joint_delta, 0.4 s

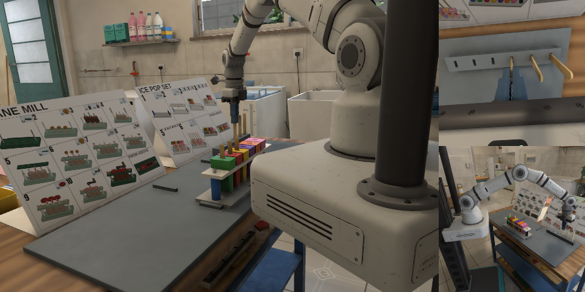R joints 13 58 66 1 54 -42, 737 -153 935, 3 1 -100, 47 -88 1, 2. Torso joints 589. Base. Camera -287 516 1171, 83 -49 -26, -52 -86 -5

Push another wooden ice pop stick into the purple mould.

R500485503500512500498 B500500500
